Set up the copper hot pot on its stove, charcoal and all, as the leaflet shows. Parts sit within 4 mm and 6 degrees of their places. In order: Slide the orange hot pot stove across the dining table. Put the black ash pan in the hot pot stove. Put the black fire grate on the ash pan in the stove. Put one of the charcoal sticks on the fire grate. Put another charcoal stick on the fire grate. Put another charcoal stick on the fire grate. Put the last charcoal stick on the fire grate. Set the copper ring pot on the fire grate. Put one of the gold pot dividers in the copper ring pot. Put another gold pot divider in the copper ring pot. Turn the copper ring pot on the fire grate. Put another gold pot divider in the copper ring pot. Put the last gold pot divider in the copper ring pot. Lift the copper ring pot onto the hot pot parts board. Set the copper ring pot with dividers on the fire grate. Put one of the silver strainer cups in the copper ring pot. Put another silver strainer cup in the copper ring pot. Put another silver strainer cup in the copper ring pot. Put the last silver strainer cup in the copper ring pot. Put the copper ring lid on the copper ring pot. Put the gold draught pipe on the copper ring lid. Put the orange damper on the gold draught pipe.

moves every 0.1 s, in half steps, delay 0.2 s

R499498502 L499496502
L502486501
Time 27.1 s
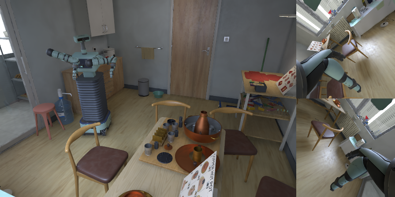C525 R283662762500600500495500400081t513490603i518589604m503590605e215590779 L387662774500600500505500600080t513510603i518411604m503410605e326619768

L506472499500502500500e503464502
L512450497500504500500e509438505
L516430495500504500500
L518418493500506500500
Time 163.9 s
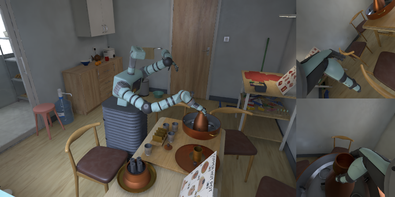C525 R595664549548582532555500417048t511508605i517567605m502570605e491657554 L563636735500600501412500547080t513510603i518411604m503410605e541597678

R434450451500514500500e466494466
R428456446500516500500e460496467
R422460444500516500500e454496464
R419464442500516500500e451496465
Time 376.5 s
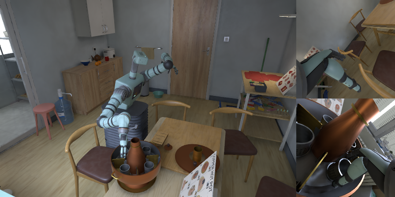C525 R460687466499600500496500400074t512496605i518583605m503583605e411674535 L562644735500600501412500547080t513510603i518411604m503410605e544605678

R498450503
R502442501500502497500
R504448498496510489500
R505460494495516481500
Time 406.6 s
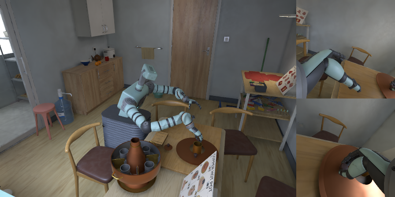C525 R589709529527595515551499414017t511526604i518554605m503555605e493687536 L598685603508542410400500492080t513510603i518411604m503410605e571687712

R500494556502506501500t505515495i499489496m501492497
R499494557500506500500
R497494556500506500500t506516495i499488496
R497496553500506500500t507519494i499487496m501491497
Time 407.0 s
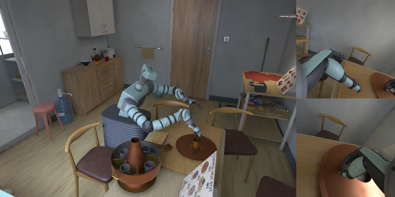C525 R590709541527595514547500412016t510526604i518553605m503556605e496686538 L598685603508542410400500492080t513510603i518411604m503410605e571687712

R496496550500506500500t507521492i499486494m500490496
R493494545500506500500t507522492i499485494
R495494536
R496494525500502500500t508522491
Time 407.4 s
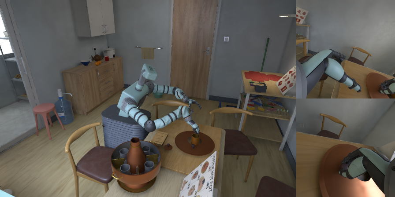C525 R589709551528595513544500410016t511526604i518553605m503556605e499687541 L598685603508542410400500492080t513510603i518411604m503410605e571687712

R496494515500502500500
hold
hold
hold
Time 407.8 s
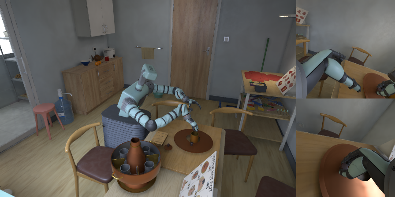C525 R589709555528595513542500409016t511526604i519553605m503555605e500687542 L598685603508542410400500492080t513510603i518411604m503410605e571687712

R504496508500506500500t509531485i498479490m501486494
R513496515500510500500t510534482i498476489m501485494
R521494522500514500500t510535481m501485493
R524494524500516500500t511535481i502477489
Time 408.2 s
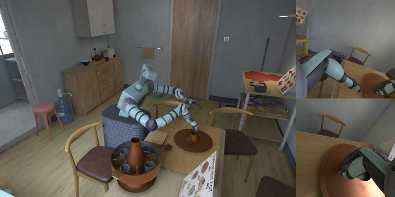C525 R591709557528595512539500408016t510526604i515553605m503555605e502687544 L598685603508542410400500492080t513510603i518411604m503410605e571687712

R526496525500516500500i501476489
R524496524501516498500
R518494519500514497500
R513494515498510499500
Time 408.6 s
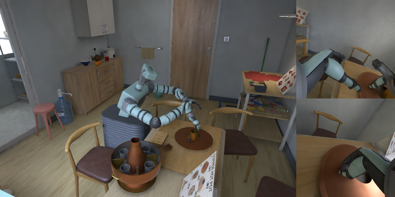C525 R597709561529595509528500404015t512526604i517553605m503555605e510686552 L598685603508542410400500492080t513510603i518411604m503410605e571687712

R505496509500506500500
hold
R496494502
hold
